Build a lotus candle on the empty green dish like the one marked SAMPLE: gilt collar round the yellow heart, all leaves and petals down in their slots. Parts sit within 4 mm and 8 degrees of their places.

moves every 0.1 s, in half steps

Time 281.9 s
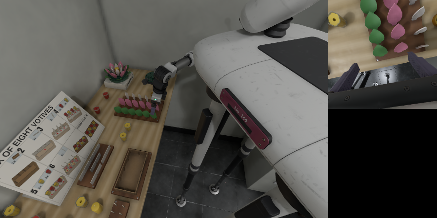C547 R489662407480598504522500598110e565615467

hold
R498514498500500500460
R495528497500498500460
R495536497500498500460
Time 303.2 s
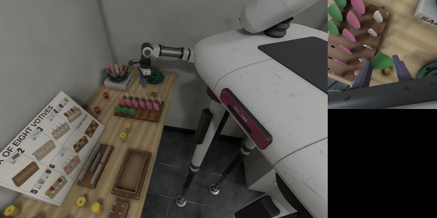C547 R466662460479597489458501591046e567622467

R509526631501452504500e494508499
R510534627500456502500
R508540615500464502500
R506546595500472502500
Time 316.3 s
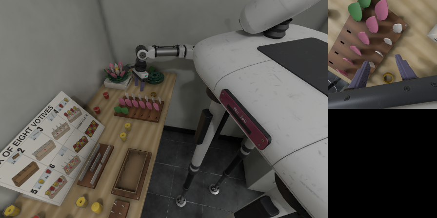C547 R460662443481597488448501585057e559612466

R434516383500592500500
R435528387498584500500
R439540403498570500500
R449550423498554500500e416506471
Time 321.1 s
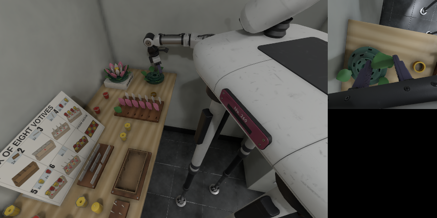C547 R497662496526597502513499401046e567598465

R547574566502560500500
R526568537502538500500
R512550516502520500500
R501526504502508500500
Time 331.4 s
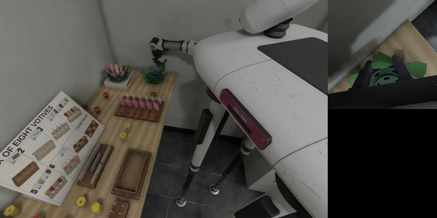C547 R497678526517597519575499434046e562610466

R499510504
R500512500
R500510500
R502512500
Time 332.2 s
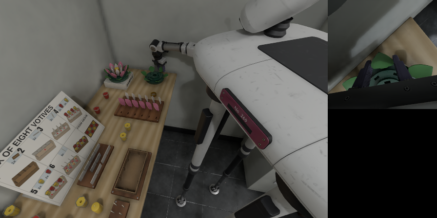C547 R497683526517597517575499434046e561612466

R500510500
R500510500
hold
hold
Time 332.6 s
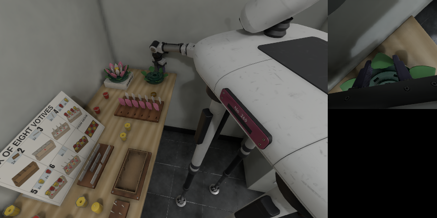C547 R497684526517597517575499434046e561613466

hold
R500500500500500500511
hold
hold
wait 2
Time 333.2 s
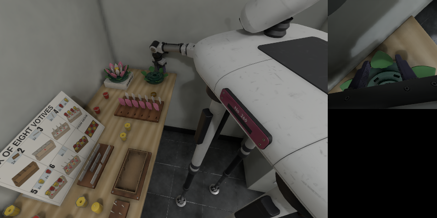C547 R497684526517597517575499434057e561613466

hold
R498494500
R495478497
R493458485500496500500
R489440459498484500500e524460499
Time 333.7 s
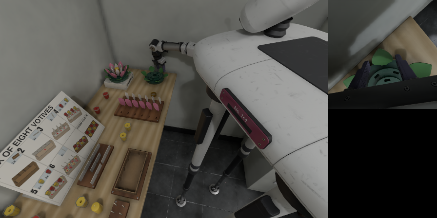C547 R496680525517597518576499434057e562611466

R488434431498468500500e544446497
R488444402498450500500
R489460382496436501500
R491474371494426501500e568472492
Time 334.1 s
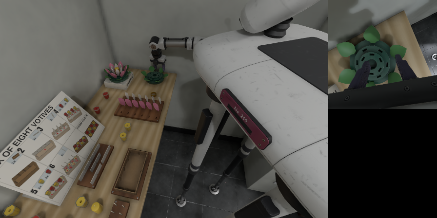C547 R494668506509597521593499463057e574602466

R492482367494420501494e561478491
R492488363494414499500e554492493
R492492363492408500500e542498493
R493498360491406498500e532504495
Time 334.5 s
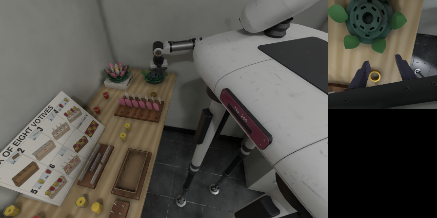C547 R492665478496598519597500523054e585599464

R495502360493408497500e520508498
R495506360493410497500e506512501
R495510360493414495500e491512504
R495514360493420495500e477514507
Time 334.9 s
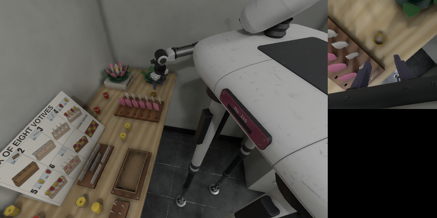C547 R492665453488599511570500572051e587600464

R496520364495428497500e467516509
R497530378497442496500e455518509
R497536400497458496500e451518508
R495538440498474498500
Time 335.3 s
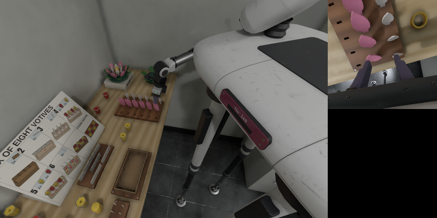C547 R491670424487599503526501596051e578603466

R496532472498488500500
R498518490
hold
R500500500
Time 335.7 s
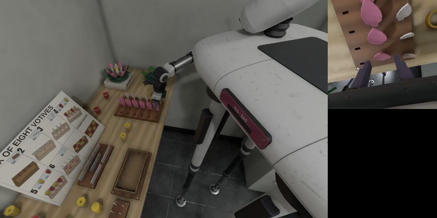C547 R491675420487599501521502598051e575606466

hold
hold
R498510500500498500500
R496520501500498502500
R494526501
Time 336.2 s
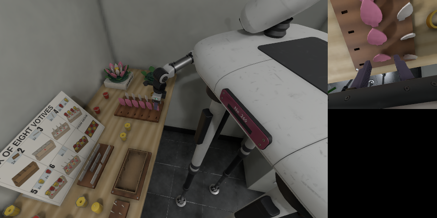C547 R490677420486599501520502598051e575607466

R496526501500500502500
R498522500
R498518500500500500487
hold
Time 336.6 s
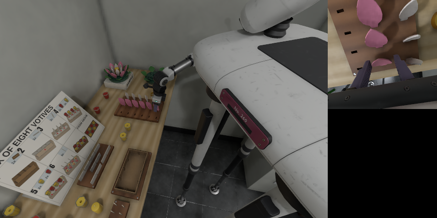C547 R490681421485599501520502598051e575610467

hold
hold
R500496500
R500480498
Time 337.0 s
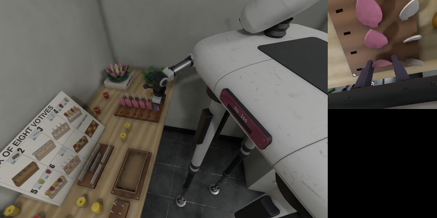C547 R490681421486599501520502598041e574610467

R498458502e504472497
R496430519500496500500e515460495
R488414541500490502500e525458493
R481420576500486502500
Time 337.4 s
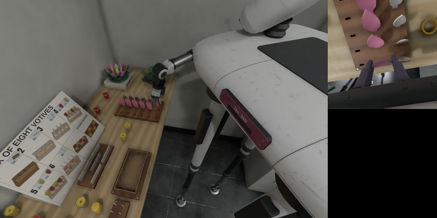C547 R489671423485599501518502598041e577603466

R476438607500482500500
R469460625500478500500
R468478631500476502500e504510501
R469492633503476504500e496516503
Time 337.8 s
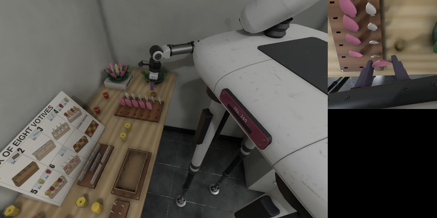C547 R482659449484599498502502600041e581604465

R469500633503474504500e482516504
R469510633502474502500e473526506
R467518634502474502500e462528506
R468526631502476502500e450524504
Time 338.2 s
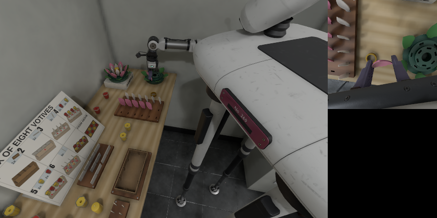C547 R476660477482598496483501599041e575609466

R470532627502478502500e443522502
R471540616502482502500e438528499
R476546599502486502500e438530499
R483548567502492502500e455530499
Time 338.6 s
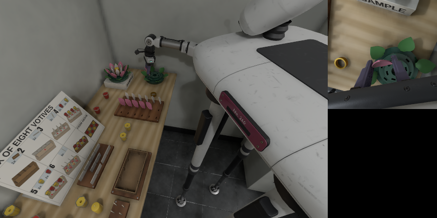C547 R471667499482598493471501596041e562614467

R489538535502496502500e475520499
R497528513e490514500
hold
hold
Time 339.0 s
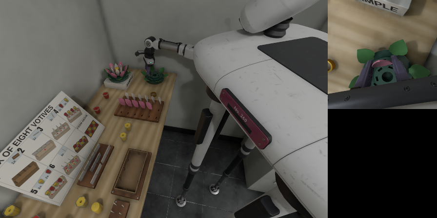C547 R469674506481598493468500595041e559617466

hold
R500502500
R498506498
R496508499502500500500
